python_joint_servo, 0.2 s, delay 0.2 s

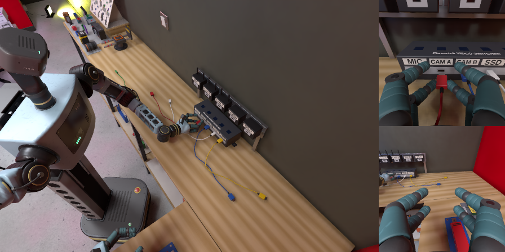R joints 21 124 -72 129 61 46 108, 396 -363 1075, 83 52 -21, 53 -85 0, 44, tips 19 -30 131, 19 30 131, -19 29 131, -19 -30 131. L joints 20 29 -50 90 134 81 6, 570 291 904, 76 62 -21, 63 -78 0, 40, tips 18 29 131, 19 -28 131, -19 -15 130, -19 15 130. Torso joints 754. Base. Camera 580 -488 1852, -5 62 -79, 100 7 0
right.servo_j([0.370, 2.168, -1.255, 2.243, 1.062, 0.798, 1.883])
right.gripper.move(0.044)
right.move_thumb(0.019, -0.030, 0.131)
right.move_index(0.019, 0.030, 0.131)
right.move_middle(-0.019, 0.029, 0.131)
right.move_ring(-0.019, -0.030, 0.131)
left.servo_j([0.341, 0.498, -0.871, 1.577, 2.347, 1.406, 0.096])
left.gripper.move(0.040)
left.move_thumb(0.018, 0.029, 0.131)
left.move_index(0.019, -0.028, 0.131)
left.move_middle(-0.019, -0.015, 0.130)
left.move_ring(-0.019, 0.015, 0.130)
torso.move(0.754)
base.move(0.000, 0.000, 0.000)

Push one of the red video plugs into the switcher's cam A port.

right.move_thumb(0.019, -0.031, 0.131)
right.move_index(0.019, 0.029, 0.131)
left.servo_j([0.345, 0.495, -0.866, 1.569, 2.349, 1.408, 0.094])
left.move_middle(-0.019, 0.035, 0.079)
left.move_ring(-0.019, -0.034, 0.080)
